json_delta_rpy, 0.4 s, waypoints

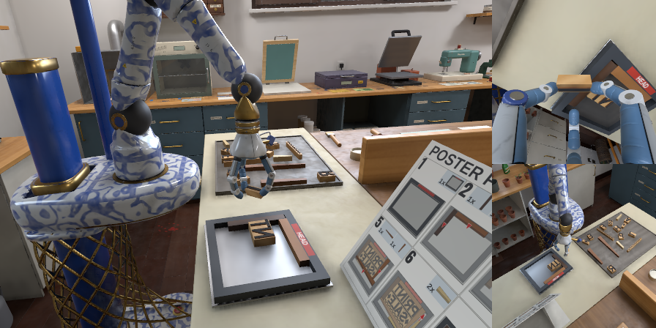R 365 -176 85, -3 -14 -99, 21 -97 13, 54, tips 0 -36 146, 31 18 146, -28 16 145. Base. Camera 298 -879 452, 8 92 -39, 99 -11 -4

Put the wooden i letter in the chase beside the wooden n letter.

{"arm": {"position": {"x": 17.0, "y": -116.0, "z": 0.4}, "rotation": {"roll": -7.3, "pitch": 9.1, "yaw": 38.2}, "grip": 0.27, "thumb": {"thumb_x": 0.0, "thumb_y": 3.4, "thumb_z": -0.8}, "index": {"index_x": -3.0, "index_y": -4.3, "index_z": -1.1}, "middle": {"middle_x": -0.1, "middle_y": 0.1, "middle_z": -0.1}}}
